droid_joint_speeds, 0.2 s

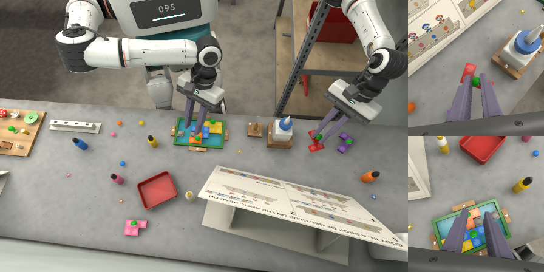R joints 110 -2 -101 89 -89 97 133, 453 7 887, 31 -30 -90, -70 -71 -1, 30. L joints 99 63 -93 73 -68 78 -49, 566 379 888, 24 -37 -90, -85 -52 -1, 16. Torso joints 243. Base. Camera 806 25 1601, -40 1 -92, 18 98 -6

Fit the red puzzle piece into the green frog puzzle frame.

[0.03, 0.36, -0.09, -0.24, -0.10, -0.01, -0.46, 0.61, 0.15, -0.57, 0.14, -0.49, 0.01, 0.19, -0.05, 1.00, 0.001, 0.000, 0.000, 0.00]
